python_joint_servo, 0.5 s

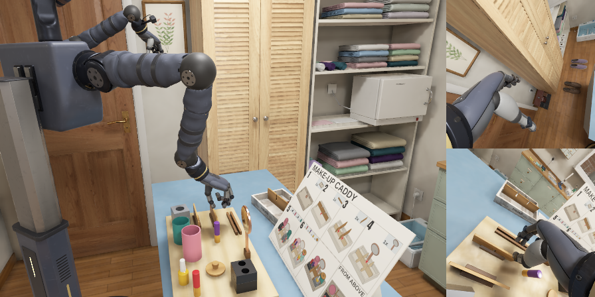R joints 16 94 -90 120 -13 -53 144, 230 -506 99, 1 0 -100, 67 -74 1, 22, tips 15 29 124, 24 66 126, 6 65 125, -10 40 66, -22 39 60. L joints 103 20 -71 86 67 -98 61, 590 42 577, 0 0 -100, -100 0 0, 96, tips 15 12 123, 21 -106 124, 4 -106 125, -13 -107 122, -28 -104 102. Torso joints 916. Base. Camera -603 -1008 632, 82 47 -32, 49 -87 -3
right.servo_j([0.285, 1.645, -1.579, 2.095, -0.225, -0.934, 2.515])
right.gripper.move(0.022)
right.move_thumb(0.015, 0.029, 0.124)
right.move_index(0.024, 0.066, 0.126)
right.move_middle(0.006, 0.065, 0.125)
right.move_ring(-0.010, 0.040, 0.066)
right.move_little(-0.022, 0.039, 0.060)
left.servo_j([1.799, 0.341, -1.238, 1.509, 1.163, -1.718, 1.072])
left.gripper.move(0.096)
left.move_thumb(0.015, 0.012, 0.123)
left.move_index(0.021, -0.106, 0.124)
left.move_middle(0.004, -0.106, 0.125)
left.move_ring(-0.013, -0.107, 0.122)
left.move_little(-0.028, -0.104, 0.102)
torso.move(0.916)
base.move(0.000, 0.000, 0.000)

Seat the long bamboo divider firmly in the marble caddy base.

right.servo_j([0.272, 1.614, -1.593, 2.078, -0.240, -0.950, 2.538])
right.move_ring(-0.010, 0.041, 0.065)
right.move_little(-0.021, 0.039, 0.059)
left.servo_j([1.799, 0.343, -1.238, 1.511, 1.163, -1.718, 1.072])
